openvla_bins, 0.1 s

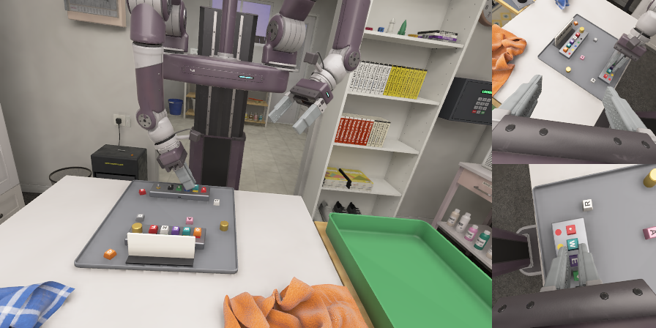R -171 58 791, 37 84 39, 7 39 -92, 17. L 101 -107 658, -68 73 -6, -49 -39 78, 94. Base. Camera 433, 13 -91 -39

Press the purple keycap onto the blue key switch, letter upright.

128 127 127 127 128 127 84 128 128 128 128 128 128 255 128 128 128
